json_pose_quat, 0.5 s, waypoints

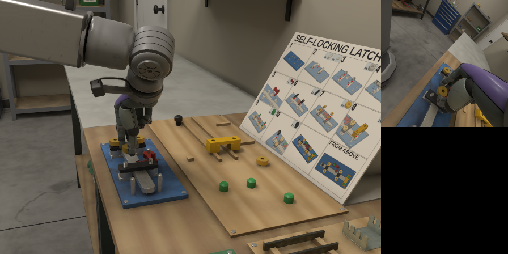R 355 513 71, 0 1 -100, -92 39 0, 19, tips 14 30 122, 24 64 123, 6 65 123, -8 28 64, -17 31 56. Base. Camera 920 86 376, -64 68 -35, 72 69 3
{"arm": {"position": [0.355, 0.513, 0.071], "rotation": [0.002, -0.554, 0.832, 0.002], "gripper": 0.019, "thumb": [0.014, 0.030, 0.122], "index": [0.024, 0.064, 0.123], "middle": [0.006, 0.065, 0.123], "ring": [-0.008, 0.028, 0.064], "little": [-0.017, 0.031, 0.056]}, "base": [0.000, 0.000, 0.000]}

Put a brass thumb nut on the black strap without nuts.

{"arm": {"position": [0.357, 0.500, 0.061], "rotation": [-0.001, -0.645, 0.764, 0.000], "gripper": 0.005, "thumb": [0.016, 0.041, 0.119], "index": [0.023, 0.059, 0.122], "middle": [0.006, 0.059, 0.121], "ring": [-0.009, 0.028, 0.062], "little": [-0.017, 0.031, 0.057]}}
